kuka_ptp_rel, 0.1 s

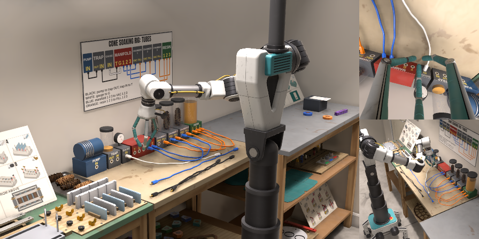R joints 60 19 -74 92 51 -93 -12, 629 -17 934, 19 -4 -98, 20 98 0, 19, tips 0 -16 199, 13 8 199, -14 8 199. Torso joints 478. Base. Camera -891 1451 1634, 64 -72 -26, -75 -66 0

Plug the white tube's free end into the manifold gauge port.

PTP_REL {A1 -1.20, A2 1.72, A3 1.43, A4 1.83, A5 0.01, A6 -1.74, A7 4.73}
GRIP(18.7)
